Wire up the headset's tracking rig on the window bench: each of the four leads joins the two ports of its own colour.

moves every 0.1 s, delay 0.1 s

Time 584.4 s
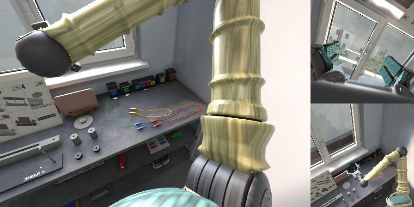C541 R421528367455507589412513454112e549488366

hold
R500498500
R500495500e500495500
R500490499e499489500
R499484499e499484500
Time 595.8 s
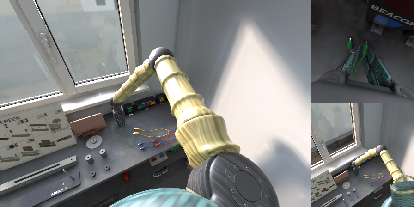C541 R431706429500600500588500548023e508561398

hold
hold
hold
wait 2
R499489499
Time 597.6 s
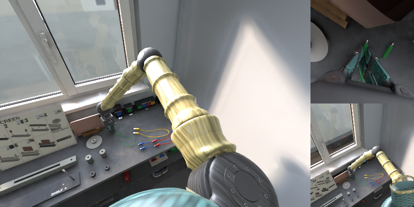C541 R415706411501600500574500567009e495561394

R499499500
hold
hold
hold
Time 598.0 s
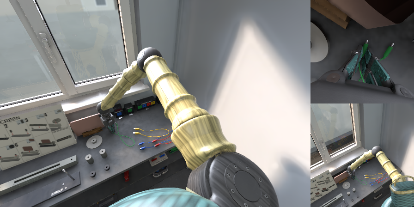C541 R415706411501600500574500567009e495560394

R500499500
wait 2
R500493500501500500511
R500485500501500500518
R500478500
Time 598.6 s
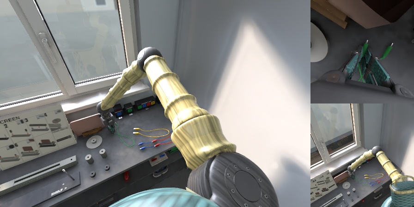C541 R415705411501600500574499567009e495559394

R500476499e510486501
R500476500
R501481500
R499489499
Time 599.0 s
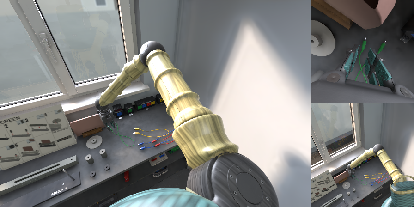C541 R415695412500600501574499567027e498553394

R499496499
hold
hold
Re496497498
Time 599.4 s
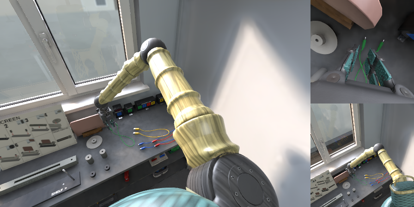C541 R415692411501600501574499567027e499551394

Re486487492
Re478482488
R499499499500500500500e475481486
Re475482485
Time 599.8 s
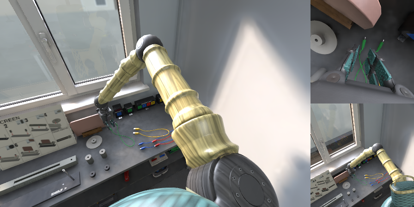C541 R415692411500600500574499567027e491544389

R500499500e476484485
Re476486485
Re479488486
hold
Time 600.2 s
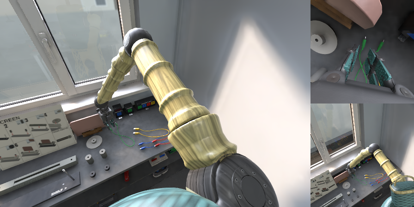C541 R415692411500600500574500567027e481538383

Re496498497
hold
hold
R512499497500500500505
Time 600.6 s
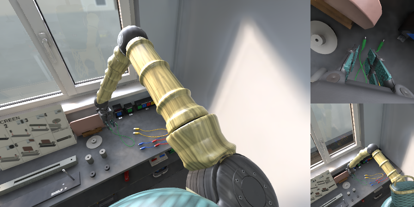C541 R415692411500600500574500567027e480538382

R526498494500500500514
R539496491
R548496489500499500508
R552496488500494500500
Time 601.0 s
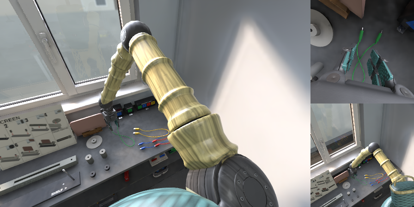C541 R428691408500600501574500567045e486530382

R552497487499487500500
R552497487499480501500e539487509
R553497488499475501500e543488509
R552496488499473501500e542489507
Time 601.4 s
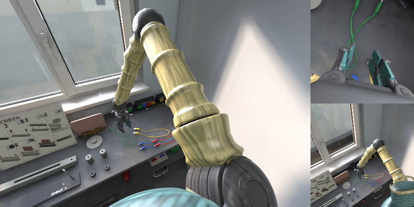C541 R451690403498600500557501582050e502523385

R552496488500473501503e544490506
R552496488500473502500e548492506
R552497488499473503500
R551497488499474504500
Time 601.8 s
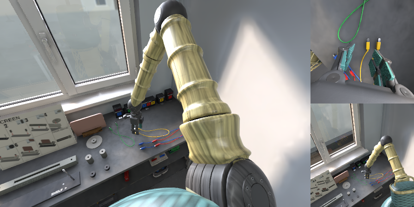C541 R471688398496600499524502597053e517520387

R549497488500475504500
R545497489501476504500e556499500
R542497489501478504500e561503499
R538499491500481504500e556506497
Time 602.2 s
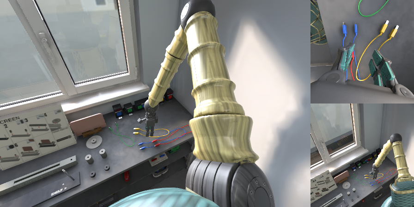C541 R492687393490599497485502599053e542518388

R531503493500484503500e545508497
R518512495500490502500
R506518498
R501513499
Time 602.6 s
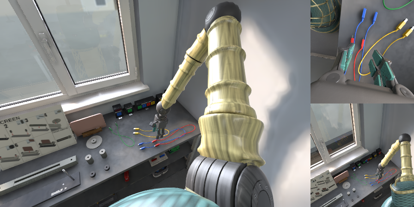C541 R506691390485599494461500592053e558523388

hold
R500499499
hold
hold
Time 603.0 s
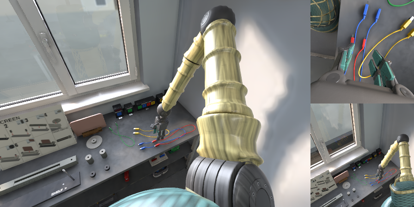C541 R506693390486599494462500592053e557524389

hold
R499500500
R499499500
hold
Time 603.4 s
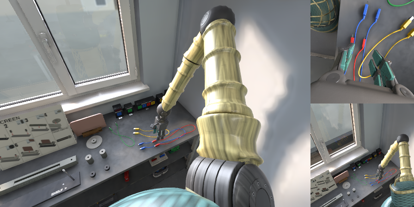C541 R506693390486599494462500592053e557524389

hold
hold
R498509498500495500487
R496518496500491500479
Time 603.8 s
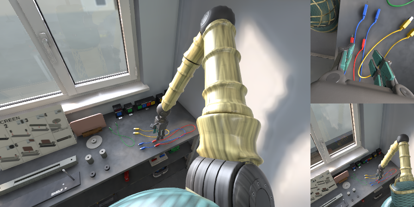C541 R506693390486599494461500592053e557524389

R495522496500491501500e492520509
R496521497500494501495e493519508
R498518497500497500500e489516507
R498514498500499500500e487511506
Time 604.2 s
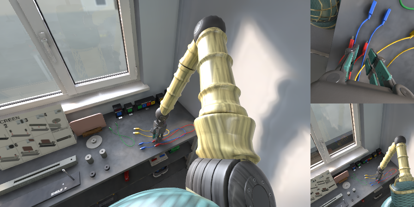C541 R504702388486599492451500587029e553531392

R498508499
hold
hold
hold
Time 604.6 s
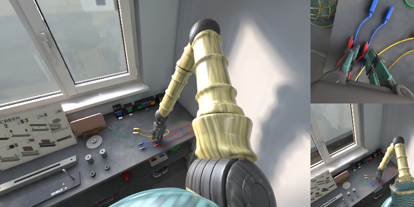C541 R503705389486599493450499587029e549534394

hold
R500503499499501500495
R500502500499502500491
R500502500
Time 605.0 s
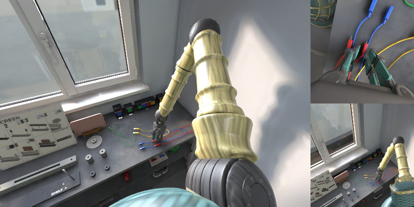C541 R503705390486599493451499587025e549534394

R501501500499502500480
hold
hold
hold
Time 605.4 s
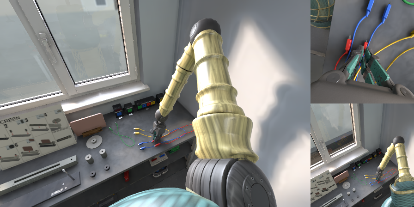C541 R503705390486599493452499588007e550534394

hold
hold
R501501499499500500510
R501501499499500500507
R500501499
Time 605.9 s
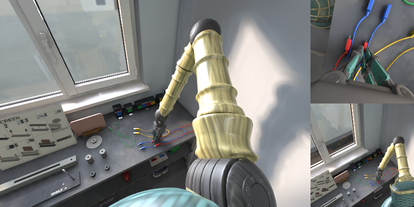C541 R504705390486599492452500588016e551534394

hold
R499501499501500498500
R498501498503500494500
R497500497504500491500
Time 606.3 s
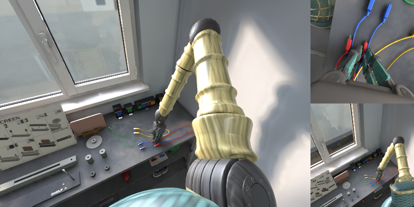C541 R503705390489599494452500588014e544532394

R496500497505501491500
R498499499505500493500
R499499500
R499499500500500499500
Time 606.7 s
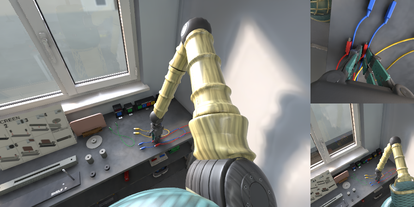C541 R502705389499600500453500588014e540533394

hold
R500500499500500500486
R500500499
hold
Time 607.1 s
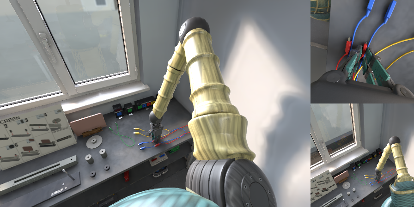C541 R502705389500600500453500588007e539533394

hold
hold
hold
hold
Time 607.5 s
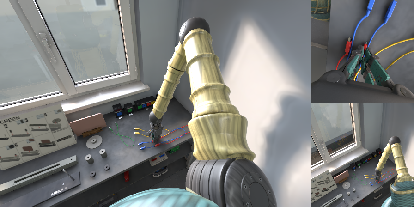C541 R502705389500600500453500588007e539533394

hold
hold
R501499499
hold
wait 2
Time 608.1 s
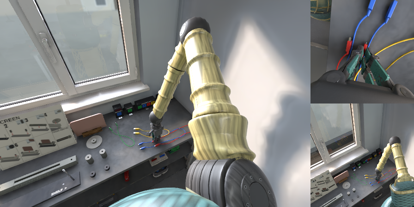C541 R503704389500600500453500588007e540533394

R501499496
R503499493
R504499492
R504500493500500500510
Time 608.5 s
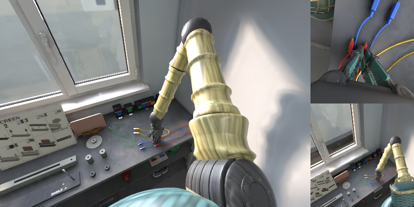C541 R504704386500600500453500588007e542533394

R502500496500500500508
R500500498
hold
R500500499
R501500500498500504500
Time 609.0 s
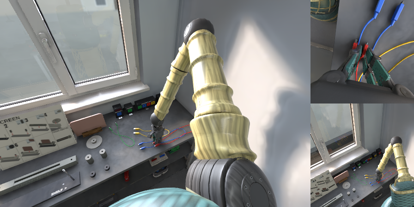C541 R504705385500600500453500588015e544534394

R502501501496500508500
R503502501495500509500
R503502501495500508500
R501500501497500505500
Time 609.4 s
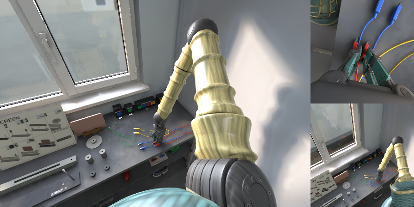C541 R505705386489599494453500588015e544532394

hold
hold
R501501500
hold
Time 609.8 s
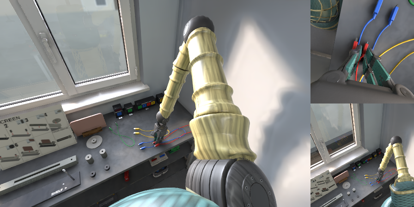C541 R505705386486599492453500588015e543532394

hold
R501501501
R501501501501500500485
hold
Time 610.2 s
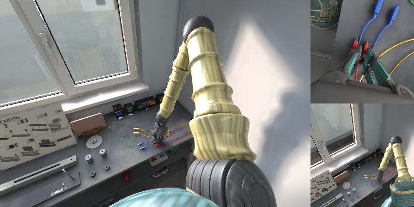C541 R506705386487599493453500588015e545532394

hold
hold
hold
hold
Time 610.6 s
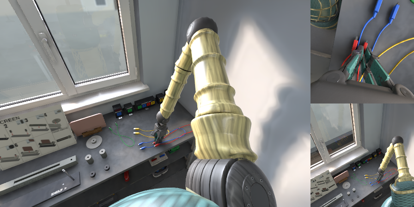C541 R506705386487599493453500588007e547533394

hold
R501488500500501499500
R503478501502503497500
R506478504506507494500e525487492
